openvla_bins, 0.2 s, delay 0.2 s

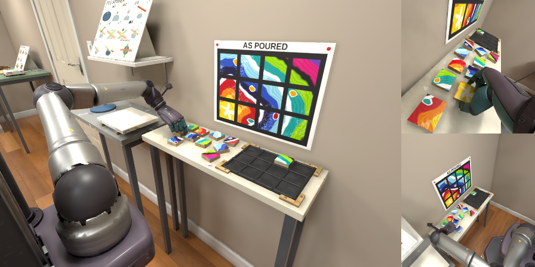R -94 -11 969, 20 76 62, 77 27 -57, 29, tips 15 16 124, 15 76 126, 6 44 70, -10 41 62, -21 39 56. Base. Camera 437, -2 -89 -45

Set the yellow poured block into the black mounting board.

129 120 123 128 126 127 38 128 128 128 128 128 128 128 128 127 128 128 127 128 128 127 128 128 128
